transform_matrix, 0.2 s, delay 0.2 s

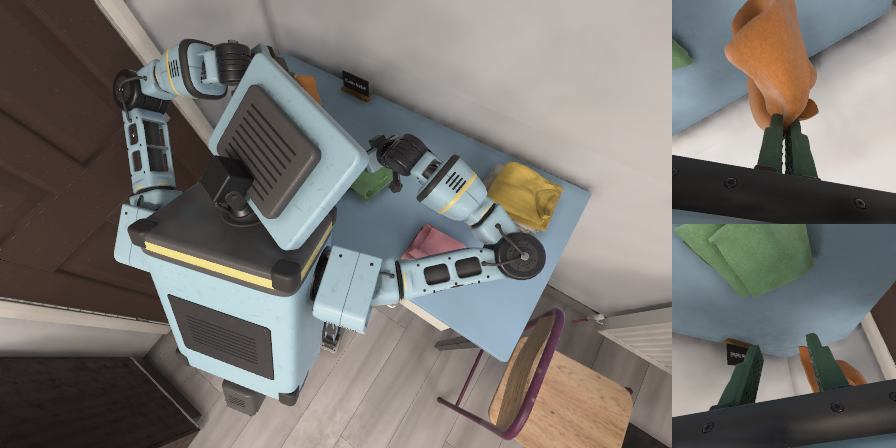R 456 -172 991, 42 56 -72, -77 63 4, 46. L 531 53 1141, 66 -17 -73, 68 56 48, 5. Base. Camera -52 -324 1746, 34 21 -92, 30 -95 -10
right matrix: -0.474 -0.774 0.420 0.456 -0.540 0.632 0.556 -0.172 -0.695 0.036 -0.718 0.991; gripper: 0.046
left matrix: -0.329 0.676 0.660 0.531 0.814 0.557 -0.166 0.053 -0.480 0.482 -0.733 1.141; gripper: 0.005
base: 0.000 0.000 0.000

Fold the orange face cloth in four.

right matrix: -0.344 -0.826 0.447 0.467 -0.492 0.564 0.664 -0.151 -0.800 0.009 -0.600 0.997; gripper: 0.049
left matrix: -0.256 0.623 0.739 0.542 0.765 0.598 -0.239 0.053 -0.591 0.505 -0.630 1.202
